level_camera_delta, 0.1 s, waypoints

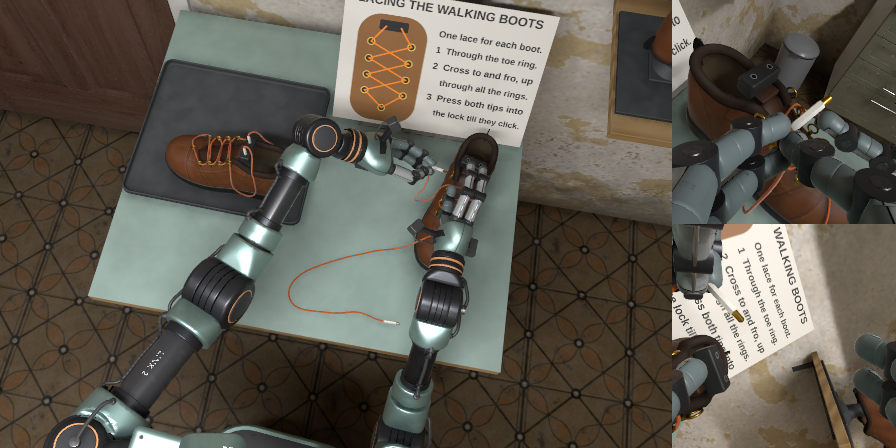R 243 1159 534, 25 0 97, 25 -97 -6, 90, tips 0 -57 146, 12 50 147, -12 51 147. L 179 1195 581, 87 50 -1, 15 -28 -95, 0, tips 0 6 146, 12 -4 148, -12 -2 148. Base. Camera 2144, 1 93 36, 100 -1 0

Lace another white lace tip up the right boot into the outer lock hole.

R500500500500500500477t500509500i500485500m500485500 L496500502500499501501t500494498i500505498m500505498 B500500500
